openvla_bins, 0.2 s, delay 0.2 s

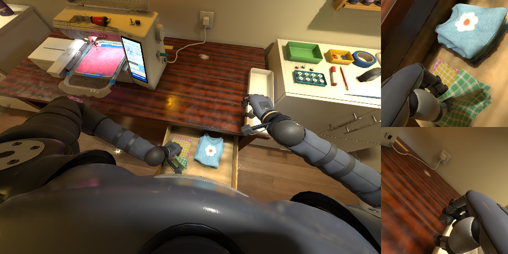R 234 -78 559, -4 4 100, -10 -99 3, 23, tips 15 28 124, 21 66 125, 4 66 125, -12 66 122, -28 68 109. L -82 159 694, -12 55 83, -60 62 -50, 2, tips 15 -38 125, 21 -55 125, 4 -54 124, -12 -55 122, -28 -58 109. Base. Camera 802, 0 -42 -91

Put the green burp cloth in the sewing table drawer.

128 128 128 128 128 128 60 128 128 128 128 128 128 128 128 128 128 128 128 128 128 128 130 122 139 130 129 126 0 128 128 128 128 128 128 128 128 128 128 128 128 128 128 128 128 128 128
